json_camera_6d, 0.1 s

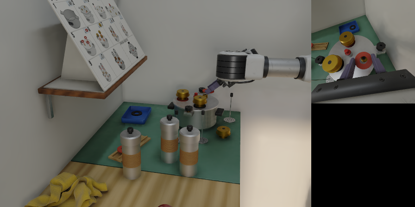R 238 -64 1414, -68 53 51, 36 -37 86, 47. Base. Camera 633, -1 -92 -38
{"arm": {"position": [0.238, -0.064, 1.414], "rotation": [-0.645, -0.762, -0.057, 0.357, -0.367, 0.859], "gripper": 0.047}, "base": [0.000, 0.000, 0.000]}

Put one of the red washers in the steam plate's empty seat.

{"arm": {"position": [0.226, -0.057, 1.423], "rotation": [-0.644, -0.763, -0.058, 0.358, -0.368, 0.858], "gripper": 0.037}, "base": [0.000, 0.000, 0.000]}
